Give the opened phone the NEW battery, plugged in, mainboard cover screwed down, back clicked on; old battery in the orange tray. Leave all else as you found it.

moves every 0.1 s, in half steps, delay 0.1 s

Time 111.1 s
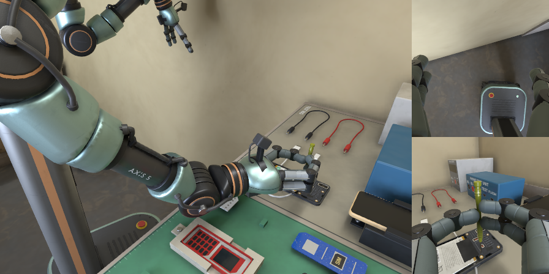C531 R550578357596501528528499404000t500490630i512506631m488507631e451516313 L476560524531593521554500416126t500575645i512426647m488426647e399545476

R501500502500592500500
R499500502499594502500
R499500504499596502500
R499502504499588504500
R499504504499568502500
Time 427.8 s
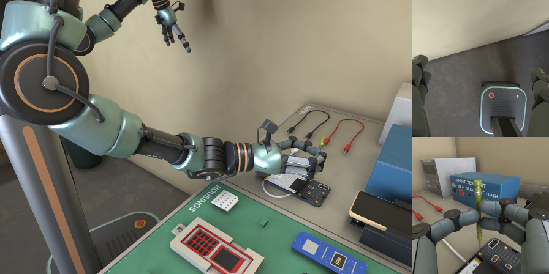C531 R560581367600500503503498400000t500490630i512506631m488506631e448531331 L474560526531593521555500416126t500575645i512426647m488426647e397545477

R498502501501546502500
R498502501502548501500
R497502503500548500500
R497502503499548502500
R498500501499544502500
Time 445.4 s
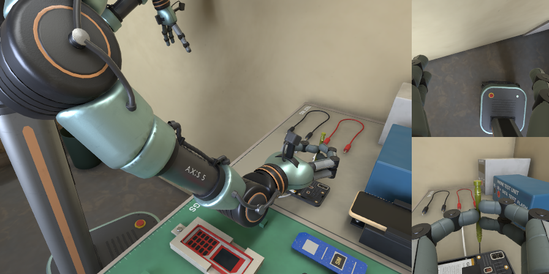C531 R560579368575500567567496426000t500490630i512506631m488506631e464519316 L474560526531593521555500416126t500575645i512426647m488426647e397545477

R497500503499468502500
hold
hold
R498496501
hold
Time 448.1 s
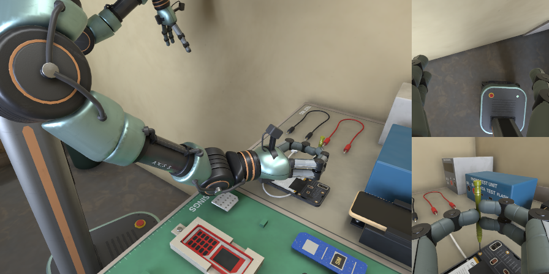C531 R560581367597500523523497403000t500490630i512506631m488506631e451527326 L474560526531593521555500416126t500575645i512426647m488426647e397545477

R498502501499548502500
R498502501499548502500
R497502503500546500500
R498502501500546500500
R498500501499546502500
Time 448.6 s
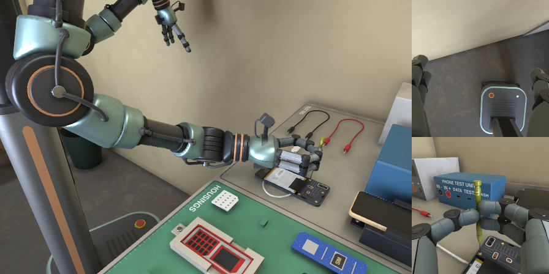C531 R559581367599500483483497402000t500490630i512506631m488506631e446536342 L474560526531593521555500416126t500575645i512426647m488426647e397545477

R498500501499548502500
R498500501500544500500
R498498501500528500500
R498494499
R499490498
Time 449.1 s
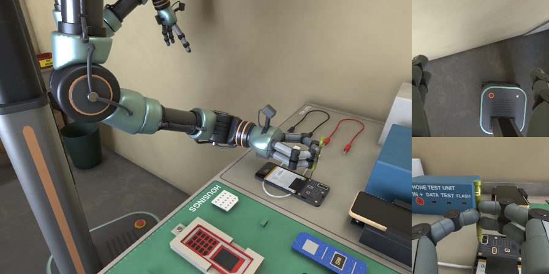C531 R559581367586500449449497414000t500490630i512506631m488506631e450542359 L474560526531593521555500416126t500575645i512426647m488426647e397545477

R499486496502494501500
R499488496501464498500
R499492496501430498500
R497496495500414500500
R499498496500416500500
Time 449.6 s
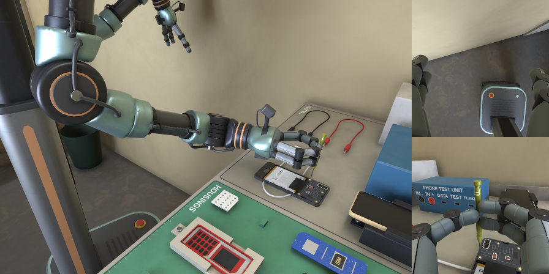C531 R560578367596500471471497404000t500490630i512506631m488506631e446538347 L474560526531593520555500416126t500575645i512426647m488426647e397545477

R501500496500420500500
R502500499500424500500
R502498499500426500500
R502498501500426500500
R500498500500426500500
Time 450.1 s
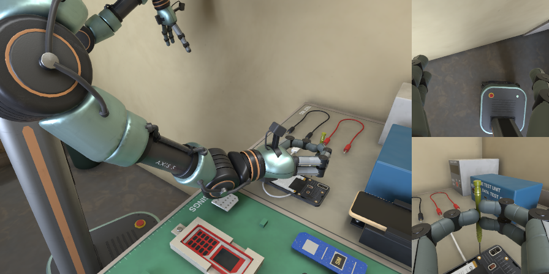C531 R560578367592500540540497408000t500490630i512506631m488506631e456522319 L474560526531593521555500416126t500575645i512426647m488426647e397545477

R502498501500424500500
R501500502500424500500
R499502502499436502500
R498502501499452504500
R495502503499474502500
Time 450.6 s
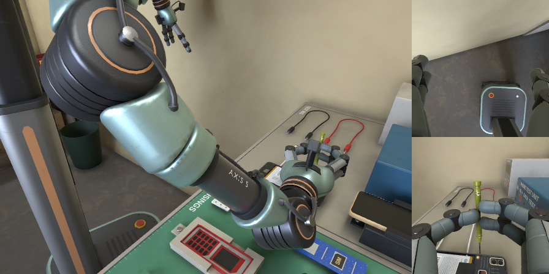C531 R560579368550500587587496450000t500490630i512506631m488506631e476520319 L474560526531593521555500416126t500575645i512426647m488426647e397545477

R495498503500490500500
hold
hold
R498500501
R499504502
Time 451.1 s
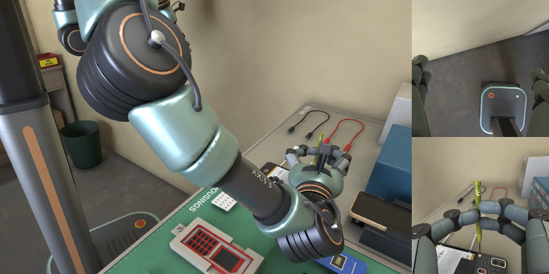C531 R559579368539501592592497461000t500490630i512506631m488506631e481522322 L474560526531593521555500416126t500575645i512426647m488426647e397545477

R498504501
R498504501
R496502501
R498502501
R498502499
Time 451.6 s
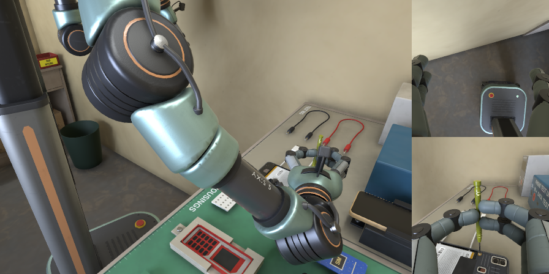C531 R559580369539501592592497461000t500490630i512506631m488506631e481523323 L474560526531593521555500416126t500575645i512426647m488426647e397545477

hold
hold
R496500499500518500500
R494500498500536500500
R490502497500546500500
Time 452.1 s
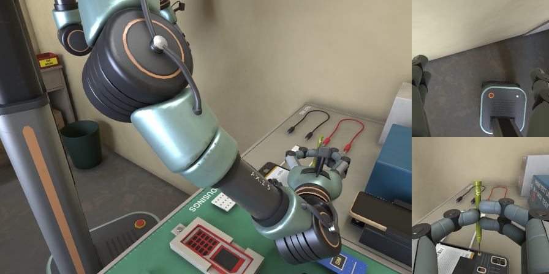C531 R560581369543500590590497457000t500490630i512506631m488506631e480523322 L474560526531593521555500416126t500575645i512426647m488426647e397545477

R492502498500548500500
R494502498500548500500
R496502501500546500500
R496502501499546502500
R496502501499548502500
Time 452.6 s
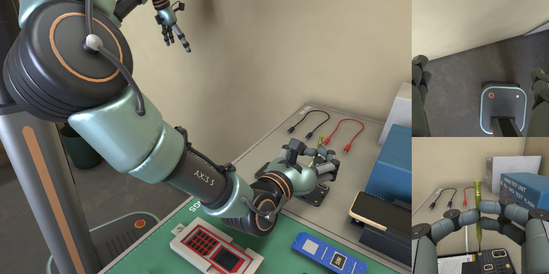C531 R560581368575500566566497425000t500490630i512506631m488506631e465521317 L474560526531593521555500416126t500575645i512426647m488426647e397545477

R494502500500546500500
R494502500500546500500
R496502501499546502500
R498502501499546502500
R496502501500546500500
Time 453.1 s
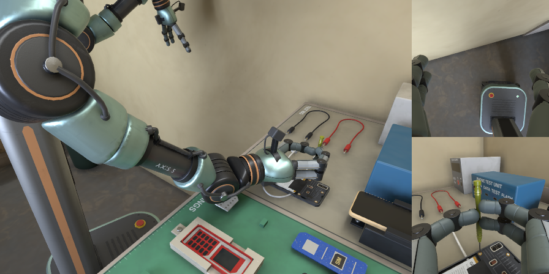C531 R560581368595500531531497405000t500490630i512506631m488506631e453526323 L474560526531593521555500416126t500575645i512426647m488426647e397545477

R496500501500546500500
R498500501499546502500
R498500501499548502500
R498500501500548500500
R497500503500546500500
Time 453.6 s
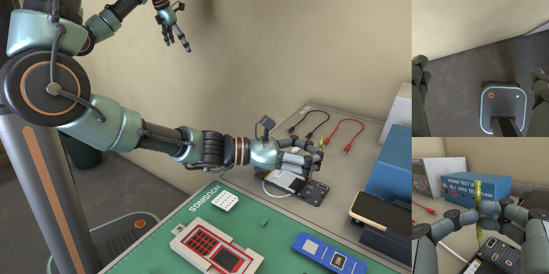C531 R559581367600500491491497400000t500490630i512506631m488506631e446535338 L474560526531593521555500416126t500575645i512426647m488426647e397545477

R497500503500546500500
R498500501502546501500
R498500501502546501500
R498500501500546500500
R499500502500546500500
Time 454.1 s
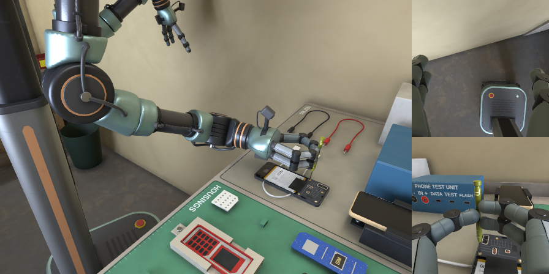C531 R559581367588500452452498412000t500490630i512506631m488506631e449542358 L474560526531593521555500416126t500575645i512426647m488426647e397545477

R499500502500542500500
R498496499499528502500
R499494498
R499488496
R499486498502494499500
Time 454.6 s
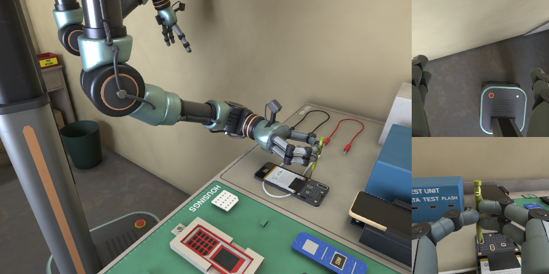C531 R559580366571501429429496429000t500490630i512506631m488506631e457545369 L474560526531593521555500416126t500575645i512426647m488426647e397545477

R499488496501462498500
R500494494501426498500
R498494491501402498500
R500494494501394498500
R499500498500400500500
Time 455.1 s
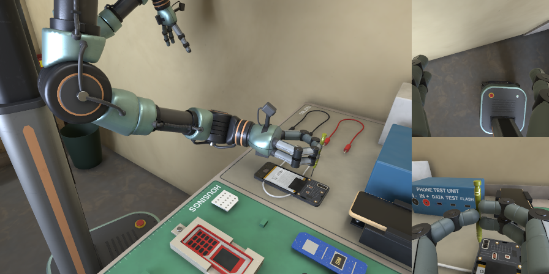C531 R559578366594500465465498406000t500490630i512506631m488506631e446539349 L474560526531593520555500416126t500575645i512426647m488426647e397545477

R500502500499414502500
R502502501498422501500
R502498499500428500500
R501498498500426500500
R500498500500426500500
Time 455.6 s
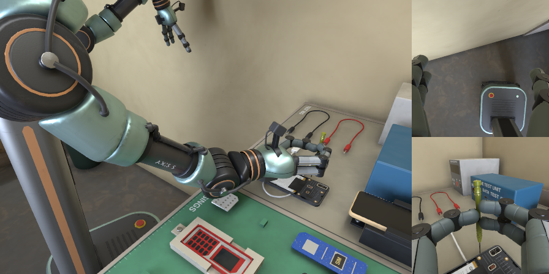C531 R560578368592500540540497408000t500490630i512506631m488506631e456522319 L474560526531593521555500416126t500575645i512426647m488426647e397545477

R502500501500436500500
R499502502501450502500
R497502503501470502500
R495500503500486500500
hold
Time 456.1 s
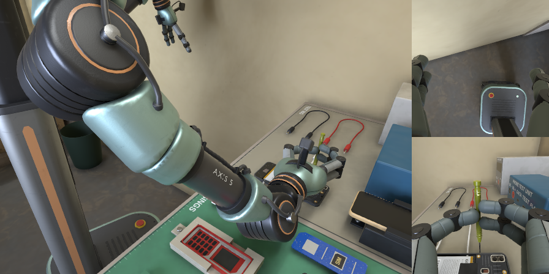C531 R560579368561501579579498439000t500490630i512506631m488506631e471519316 L474560526531593521555500416126t500575645i512426647m488426647e397545477

hold
R498500501
R498502501
R498504501
R498504499
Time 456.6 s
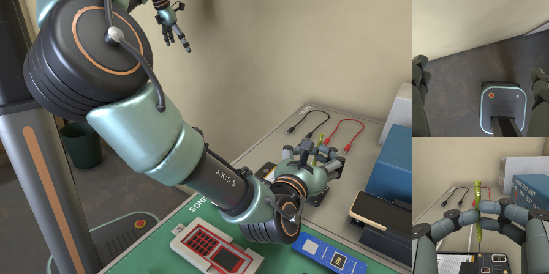C531 R559579368560501580580497440000t500490630i512506631m488506631e471520317 L474560526531593521555500416126t500575645i512426647m488426647e397545477

R498504499
R498504501
R498504501
Ri500482485m500482484
hold
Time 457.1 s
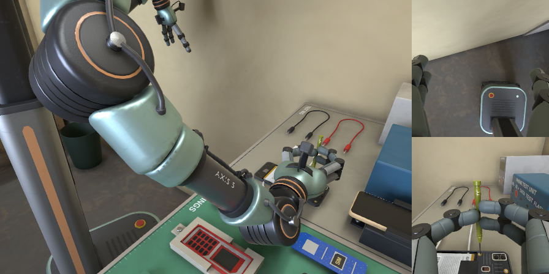C531 R559580369560500580580497440000t500490630i512506631m488506631e472521318 L474560526531593521555500416126t500575645i512426647m488426647e397545477

hold
R498498499
R498494499
hold
R498496501
R496502501
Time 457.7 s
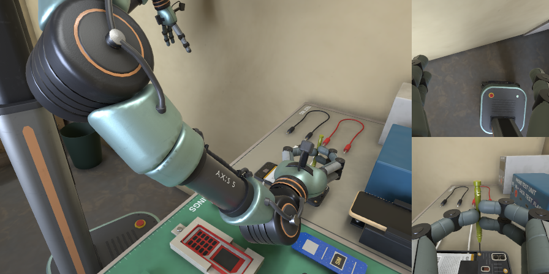C531 R560580368560501580580497440000t500490630i512506631m488506631e471520317 L474560526531593521555500416126t500575645i512426647m488426647e397545477

R496506501
R498504501
hold
hold
R496502499500518500500
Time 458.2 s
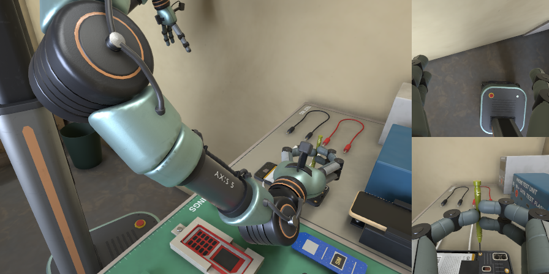C531 R559581369560500580580497440000t500490630i512506631m488506631e471521318 L474560526531593521555500416126t500575645i512426647m488426647e397545477

R494504498500536500500
R492504498500546500500
R494504498500548500500
R496504499499546502500
R496504501499546502500
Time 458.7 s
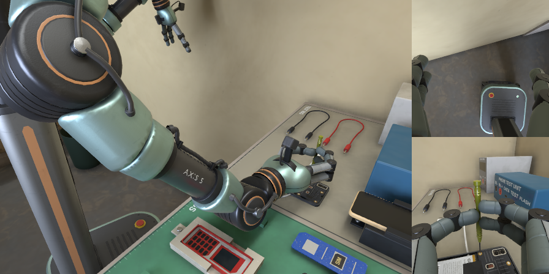C531 R559581368580500560560497420000t500490630i512506631m488506631e462521318 L473560526531593521555500416126t500575645i512426647m488426647e397545477

R496504501499548502500
R496504501500548500500
R496504501500546500500
R496504501499546502500
R496504499499546502500
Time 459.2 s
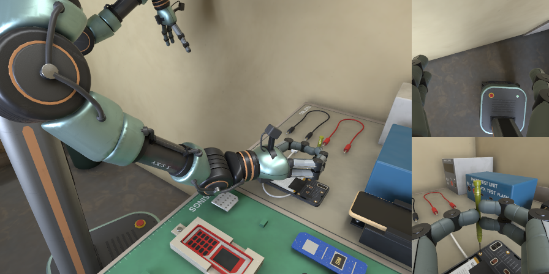C531 R559581368597499523523498403000t500490630i512506631m488506631e451528326 L473560526531593521555500416126t500575645i512426647m488426647e397545477

R498504501499548502500
R496504501499546502500
R498504501499546502500
R498504501500546500500
R498504501500546500500
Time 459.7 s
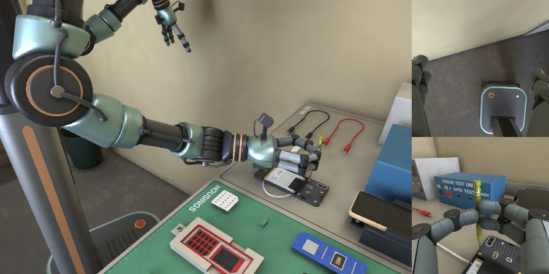C531 R559581367599500483483497402000t500490630i512506631m488506631e445536342 L474560526531593521555500416126t500575645i512426647m488426647e397545477

R498504501501546502500
R498502501501544502500
R498498499499528502500
R499494498500512500500
R499490496
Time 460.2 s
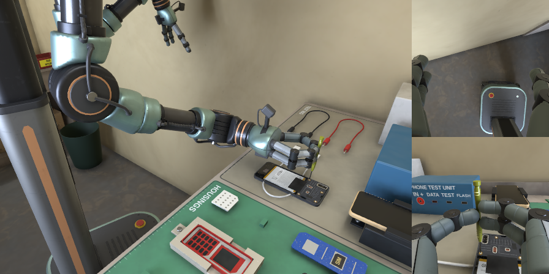C531 R559581367586501449449497414000t500490630i512506631m488506631e449542359 L474560526531593521555500416126t500575645i512426647m488426647e397545477

R499486498500494500500
R499488496500462500500
R500492494501428498500
R498496493501414498500
R499498496500416500500
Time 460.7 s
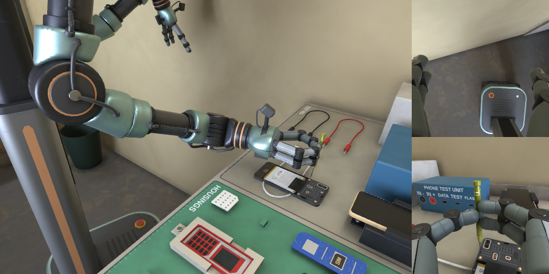C531 R559578367596500472472498404000t500490630i512506631m488506631e445538346 L474560526531593520555500416126t500575645i512426647m488426647e397545477

R501500498500418500500
R501500498500424500500
R501500498500426500500
R502498501500426500500
R502498501500426500500
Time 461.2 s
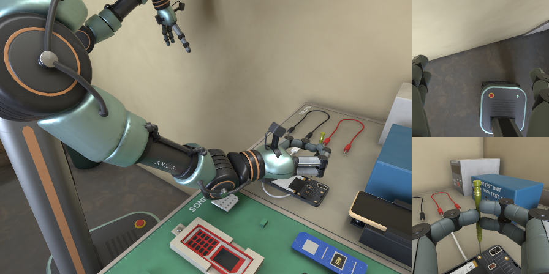C531 R560578367591500541541497409000t500490630i512506631m488506631e456522319 L474560526531593521555500416126t500575645i512426647m488426647e397545477

R502498501500424500500
R501500502500426500500
R499502504499438502500
R497502503499454502500
R496500501499474502500
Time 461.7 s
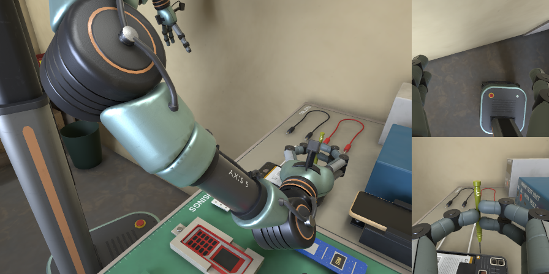C531 R560579368550500587587497450000t500490630i512506631m488506631e476520319 L474560526531593521555500416126t500575645i512426647m488426647e397545477

hold
R496498501
hold
hold
R498500501
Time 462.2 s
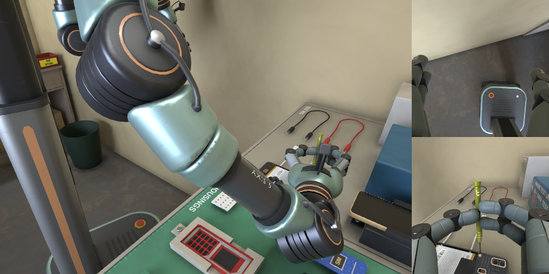C531 R559579368539501592592498461000t500490630i512506631m488506631e481522322 L474560526531593521555500416126t500575645i512426647m488426647e397545477

R498502501
R496504501
R496504501499500502500
R496506501
R498506499500500500500
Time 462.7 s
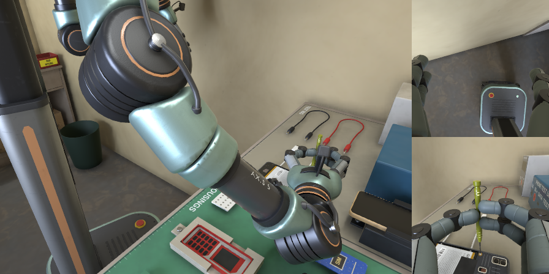C531 R559580369539501592592498461000t500490630i512506631m488506631e481523322 L474560526531593521555500416126t500575645i512426647m488426647e397545477

R498504499
hold
hold
hold
R498498499
R498494499
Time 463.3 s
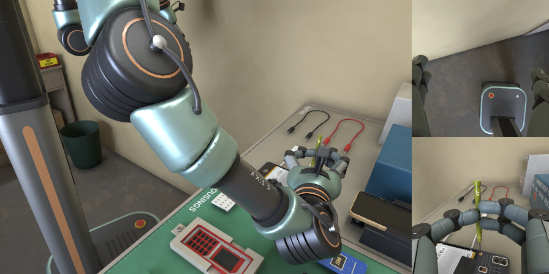C531 R559580369539501592592498461000t500490630i512506631m488506631e481523323 L474560526531593521555500416126t500575645i512426647m488426647e397545477

hold
R500496500
R498502499
R498506501
R498504501
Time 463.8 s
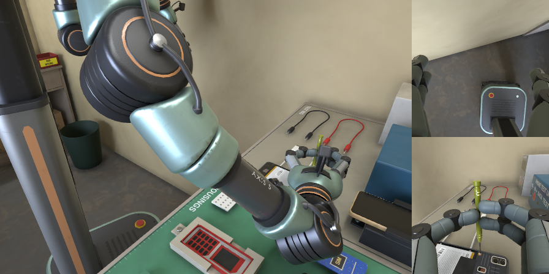C531 R559580369539501592592498461000t500490630i512506631m488506631e481523323 L474560526531593521555500416126t500575645i512426647m488426647e397545477

hold
hold
R498498499
R496494499
hold
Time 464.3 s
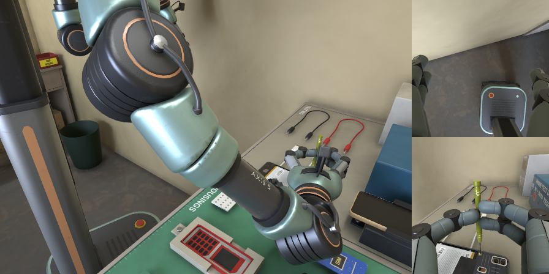C531 R559580369539501592592498461000t500490630i512506631m488506631e481523323 L474560526531593521555500416126t500575645i512426647m488426647e397545477

hold
R496502499
R498506501
R498504501
hold
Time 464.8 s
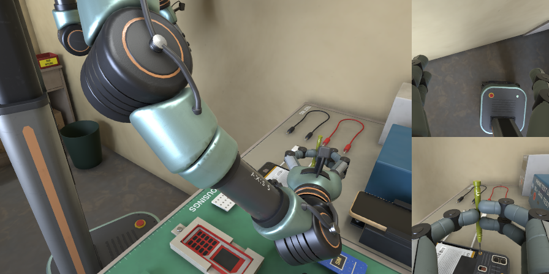C531 R559580369539500592592498461000t500490630i512506631m488506631e481523323 L474560526531593521555500416126t500575645i512426647m488426647e397545477

hold
hold
R498498499
R498494499
R498490499
R499488502
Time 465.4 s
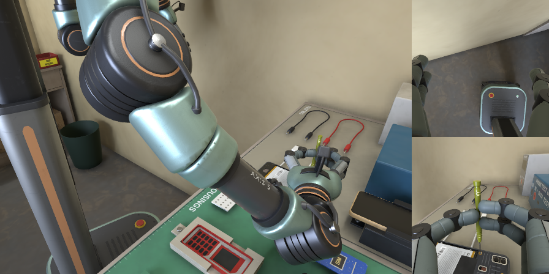C531 R559580369539501592592498461000t500490630i512506631m488506631e481523322 L474560526531593521555500416126t500575645i512426647m488426647e397545477

R498492501
hold
hold
hold
R498500501
R498502501
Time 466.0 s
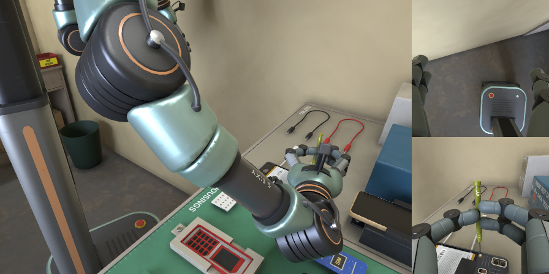C531 R559579369539501592592498461000t500490630i512506631m488506631e481522321 L474560526531593521555500416126t500575645i512426647m488426647e397545477

hold
R498502499
R498504499
R498506501
R498504501
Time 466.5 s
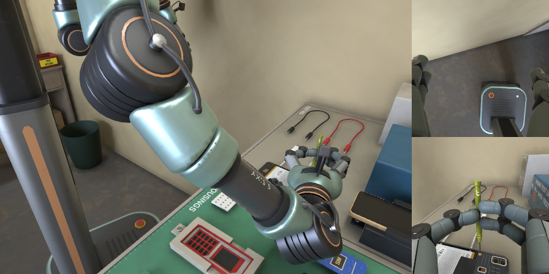C531 R559580369539501592592498461000t500490630i512506631m488506631e481523323 L474560526531593521555500416126t500575645i512426647m488426647e397545477

hold
hold
hold
R496504499500518500500
R494504498501538498500
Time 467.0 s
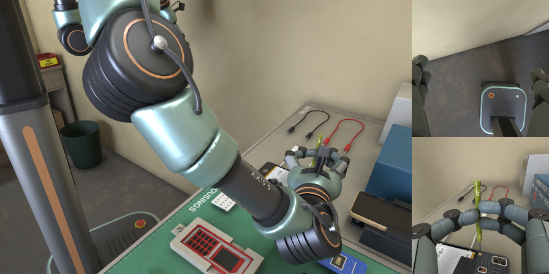C531 R559581369540501592592498460000t500490630i512506631m488506631e481523323 L474560526531593521555500416126t500575645i512426647m488426647e397545477

R490504497500548500500
R492504498500548500500
R494504498499548502500
R496504499499546502500
R496504501499548502500
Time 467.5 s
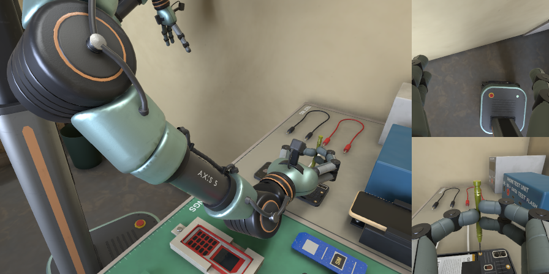C531 R559581368573500569569498427000t500490630i512506631m488506631e467521317 L474560526531593521555500416126t500575645i512426647m488426647e397545477

R494504500500548500500
R494504500500548500500
R496504499499548502500
R496504499499548502500
R496504501499546502500
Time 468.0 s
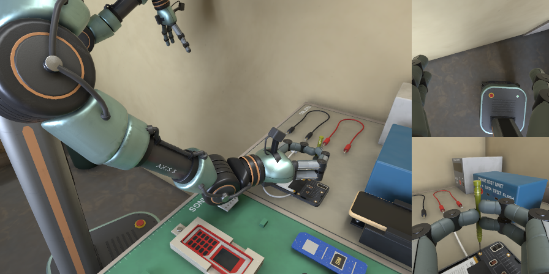C531 R559581368594500533533498406000t500490630i512506631m488506631e455525322 L474560526531593521555500416126t500575645i512426647m488426647e397545477

R496504501500548500500
R496504501500548500500
R498504501499548502500
R498504501499546502500
R498504501501548502500
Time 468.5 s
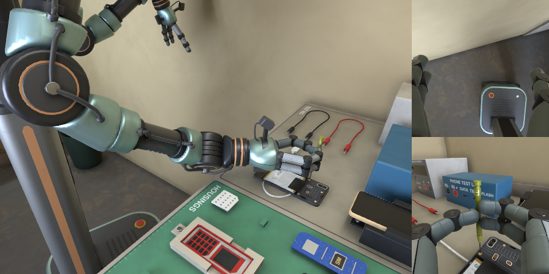C531 R559581367600500493493498400000t500490630i512506631m488506631e446533336 L473560526531593521555500416126t500575645i512426647m488426647e397545477

R498504501502548501500
R498504501500548500500
R498502501499544502500
R498498499499530502500
R499494498
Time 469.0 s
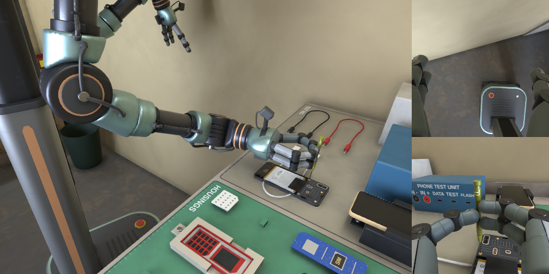C531 R559581367589500455455498411000t500490630i512506631m488506631e448541355 L474560526531593521555500416126t500575645i512426647m488426647e397545477

R499490498
R498486499
R498488499502494501500
R498492499500490500500
R499498498500488500500
